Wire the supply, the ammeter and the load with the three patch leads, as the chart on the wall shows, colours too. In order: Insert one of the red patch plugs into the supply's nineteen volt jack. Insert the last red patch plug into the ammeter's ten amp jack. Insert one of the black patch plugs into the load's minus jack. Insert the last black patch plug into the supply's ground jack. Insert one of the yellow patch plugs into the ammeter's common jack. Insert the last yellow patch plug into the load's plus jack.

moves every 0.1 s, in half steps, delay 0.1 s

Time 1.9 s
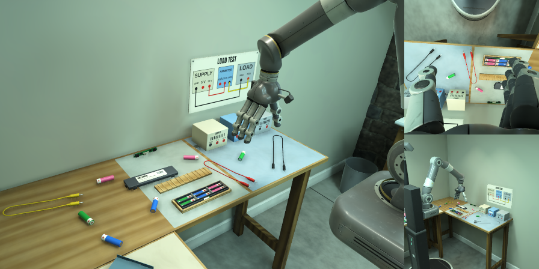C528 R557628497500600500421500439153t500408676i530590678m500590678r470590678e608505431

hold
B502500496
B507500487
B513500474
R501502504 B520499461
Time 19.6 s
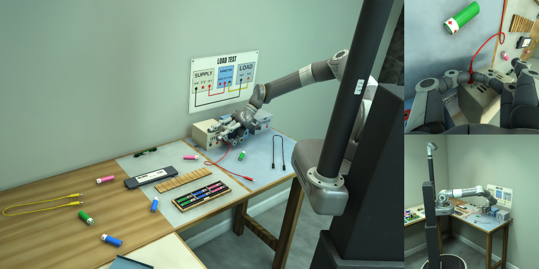C528 R539686573445577466438436454003t500485660i530595676m500511661r470607670e637580541

hold
hold
hold
R495500507t500523482i500498500m500467473r500492505
R498498502t500517489i500498501m500475483r500494503
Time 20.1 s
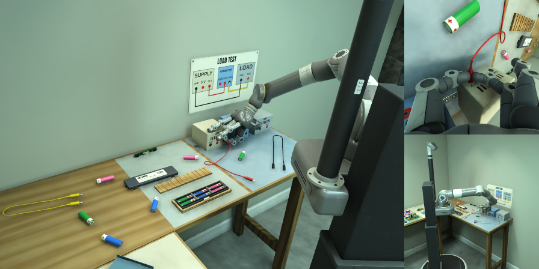C528 R538686574445577467438436454003t500485660i530595676m500511661r470607670e637580541

Rt500506496i500499500m500491495r500498501
Rt500499500i500502500m500501500r500500499
Rt500498500m500503500r500501500
Rt500497500m500504500
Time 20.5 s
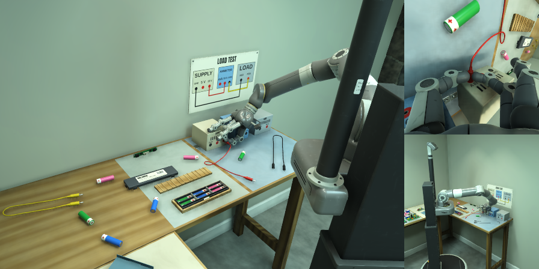C528 R539686574446577467438437454004t500484660i530594677m500511661r470607670e637580541

Rt500495500m500505500
Rt500497499i500514492m500505500r500507495
Ri500521487m500503499r500509493
Rt500501498i500520487r500509493
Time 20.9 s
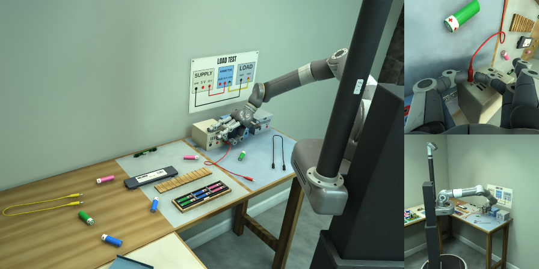C528 R538686574447577466438437453013t500480659i530601674m500516661r470611668e637579541

Ri500516489r500511491
Ri500511491
Ri500508494r500507494
hold
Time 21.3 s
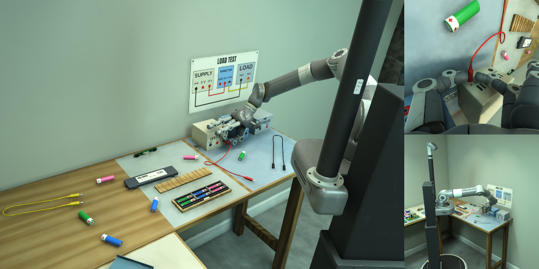C528 R538686574447577466438437453013t500481658i530621660m500517660r470622659e637579541

Ri500503498
hold
R500500500
R510488499498500500500
R518472498500504498500t500499500m500501500
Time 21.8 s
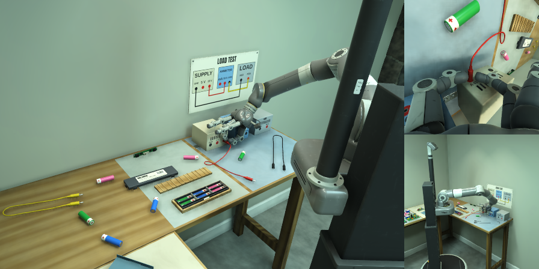C528 R538686574447577466438437453013t500481658i530624657m500517660r470624657e637579541

R521456489505514491500
R515448480508522485500
R510444472509530481500e503392463
R508444469509534479500e488386455
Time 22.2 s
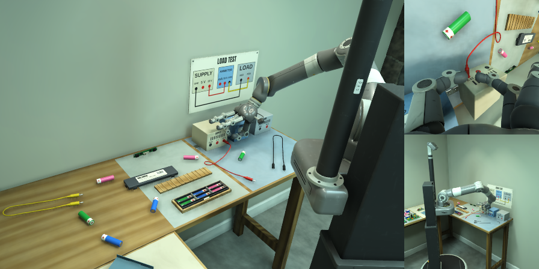C528 R542677572449582474430443458014t500480658i530625657m500517660r470625657e640565537

R507448465507540477500e470384448
R507456461505546477500e449384438
R506466455501552480500e427388427
R507480453500556484500e417402425
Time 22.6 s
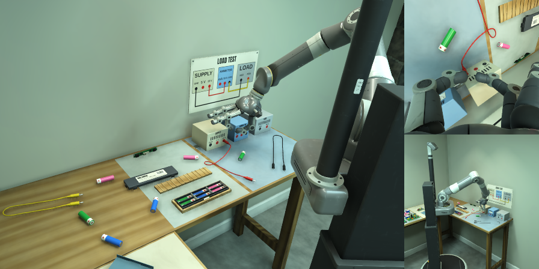C528 R544667566457590491413456477015t500480658i530625657m500518660r470625657e634539525

R509490452498558488500
R510496454499556490500
R510500456497554490500
R508500456497552490500
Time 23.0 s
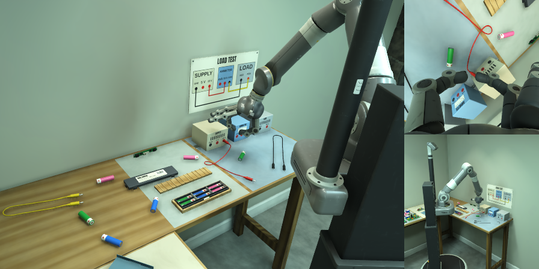C528 R546664554468594509408467522015t500480658i530625657m500518660r470625657e616521509

R506498459497552492500
R506498459495554493500e441476442
R508500456493556493500e450482448
R510500456493558493500e448486447
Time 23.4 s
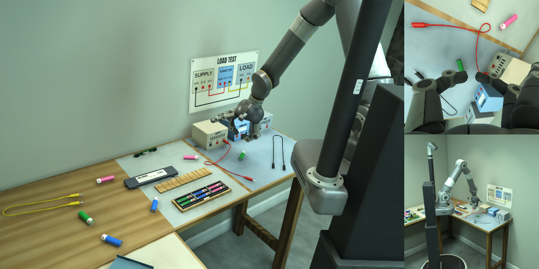C528 R548663545479596517424473559015t500480658i530625657m500518660r470625657e601514496

R509500452493558493500e448488445
R507500453491558493500
R510500454491560495500
R510500456492560497500
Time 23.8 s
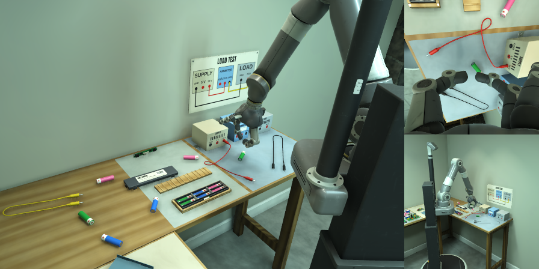C528 R551663535491598517457481588015t500480658i530625657m500518660r470625657e591511484

R510504454492558497500
R510514454492558497500
R510524454492560499500
R510538456496560501500
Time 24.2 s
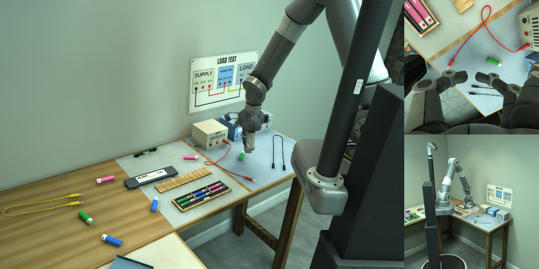C528 R553665525500599513501487599015t500480658i530625657m500518660r470625657e584511477

R510552458498556500500
R509552462498546500500
R506540473500534500500
R504524485500520500500
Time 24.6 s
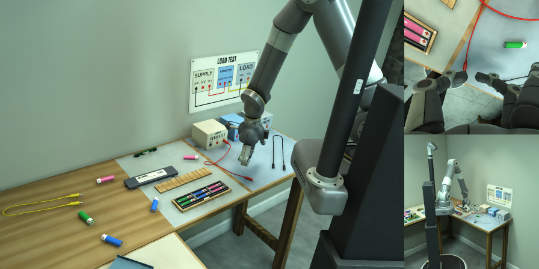C528 R555675515505599510542489590015t500480658i530625657m500518660r470625657e574516475

R501508494
hold
hold
hold
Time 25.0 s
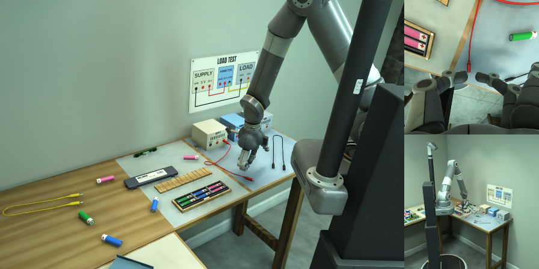C528 R555678513506599509550489586015t500480658i530625657m500518660r470625657e571518475

hold
hold
R504518497
R506538497
R506548497
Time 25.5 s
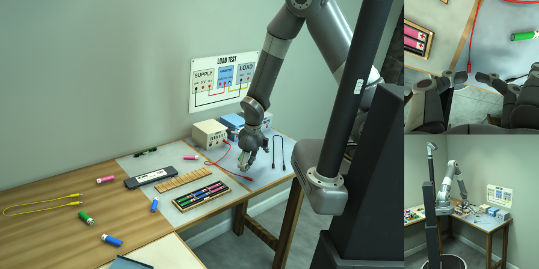C528 R556681513506599509550489586015t500480658i530625657m500518660r470625657e570519476

R506550497500498500500
R506546497
R502536498
R500520500
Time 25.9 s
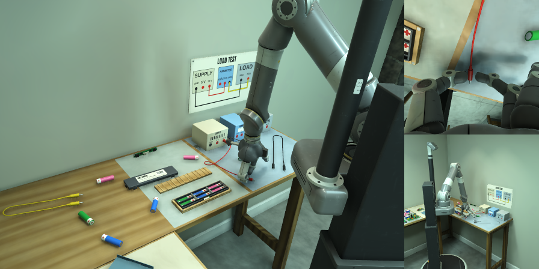C528 R557691512506599509549489587015t500480658i530625657m500518660r470625657e564526482

hold
hold
Rt500505500m500496500
Rm500495500
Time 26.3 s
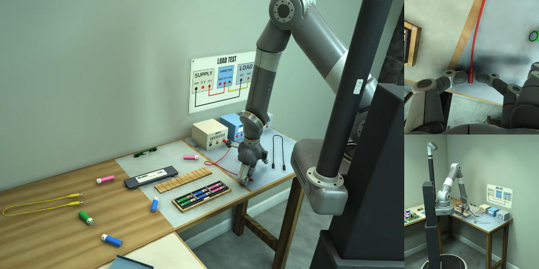C528 R557693512506599509549489587015t500480658i530625657m500518660r470625657e563528484

R500500500t500505500m500495500
Rt500504500m500495500
Rt500504500m500495500
Rt500499499m500499499
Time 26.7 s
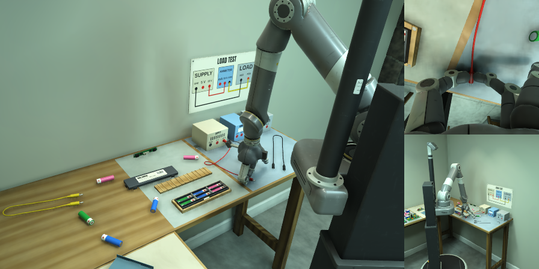C528 R557693512506599509549489587005t500485658i530625657m500513660r470625657e563528484

Rt500501498i500498501m500496497r500498502
Rt500502497i500495505m500494496r500493506
Rt500504497i500493506m500493496
R500494500i500492506r500492506
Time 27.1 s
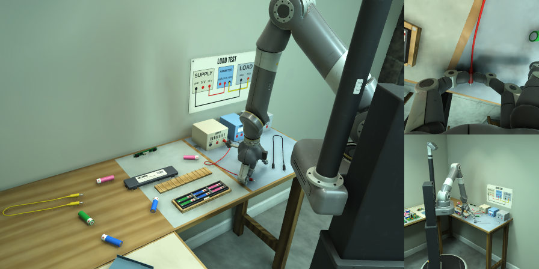C528 R557693512506599509549489587005t500484658i530622659m500512660r470621660e563528484

R500488500t500505497i500492506r500492506
R500482500i500492506r500492506
R500476500i500492505r500492505
R500472500i500492505r500492505
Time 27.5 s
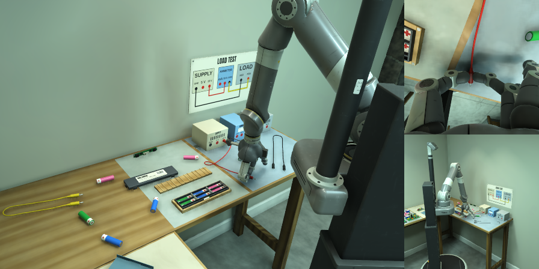C528 R557690512505599509549489587005t500484658i530613667m500512660r470612667e564526482

R502474500i500492505r500492505
R502484500i500492505r500492505
R500494500500500500500i500492505r500492505
hold
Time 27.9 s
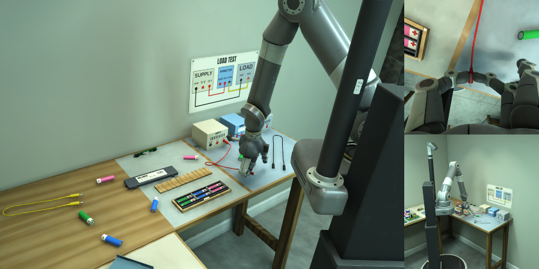C528 R557685512505599509549489587005t500484658i530604672m500512660r470604672e567522479

R500500500
R500498502500498500500
R495488511500490500500t500504498m500494497
R487474522502480500500t500503498i500500499m500495498r500500499
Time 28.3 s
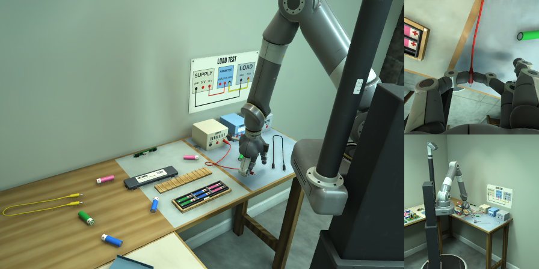C528 R557685513505599509547489587005t500484658i530598675m500512660r470598675e567522479

R481456535502466500500i500502499m500496498r500502499
R474444546502456498500t500503499i500502498r500502498
R473440552504452499500t500502499i500504498m500497499r500504498
R473442554504450499500i500505497r500505497
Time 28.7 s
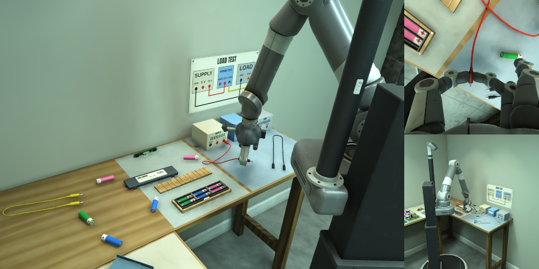C528 R552674522503599512521487597005t500484658i530600674m500512660r470599674e574517478

R480450557504450499500i500506497r500506497
R485460563504450499500i500505497r500505497
R493472566506450501500i500504497r500504497
R499482567506450503500i500503498r500503498
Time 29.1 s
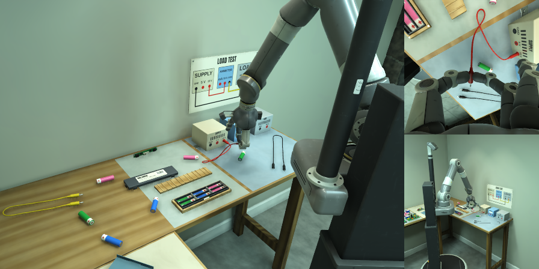C528 R548665533498599515487485598005t500484658i530605671m500512660r470605671e583513482

R503490568506450503500
R506494570506450503500i500502499r500503499
R506496570507450505500i500502499r500502499
R506496570507450507500
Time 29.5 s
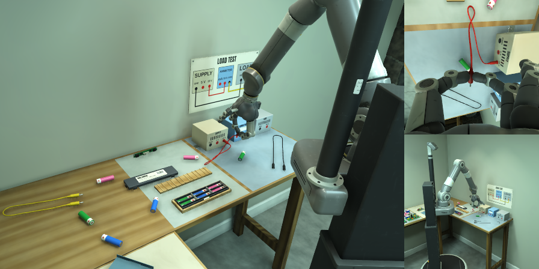C528 R548662548490598518450480584005t500484658i530608669m500512660r470609669e592515492

R509498565507450507500
R511500561507452507500
R515510548505452509500e573530556
R521518537506452511500e583536557
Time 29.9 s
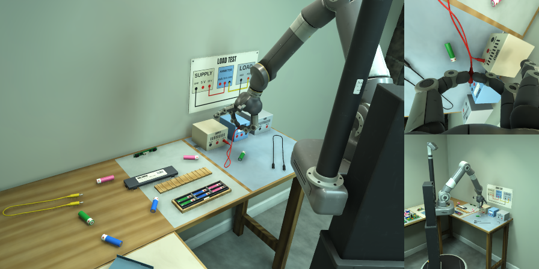C528 R549662563479596517423473559005t500484658i530610668m500512660r470610669e607519505

R526524529506452515500e595544557
R530530524504450518500
R527532520502452516500
R527530522502452516500
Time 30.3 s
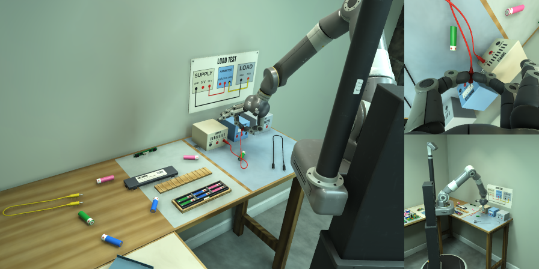C528 R554667570464593510410463525005t500484658i530610668m500512660r470610668e627529517

R527530522501450518500
R529532522499452518500
R529532522498452516500
R525532523496452515500
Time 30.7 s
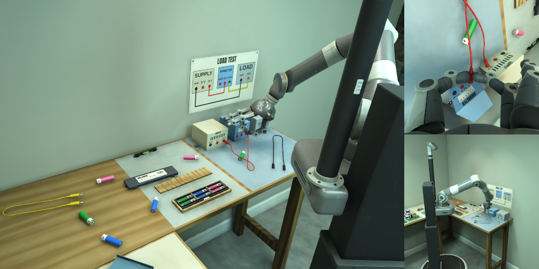C528 R561674575451587492414450487005t500484658i530610668m500512660r470610668e650549527

R523532523494452515500
R523532523494452515500
R517528522495460511500
R509524519495468507500
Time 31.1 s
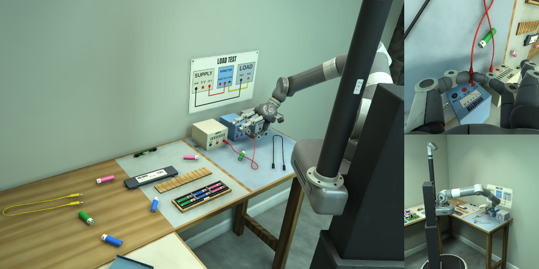C528 R567681580448580470431440460005t500484658i530610668m500512660r470610668e656571534

R497524521497480505500
R487522522
R490512514
R497504505
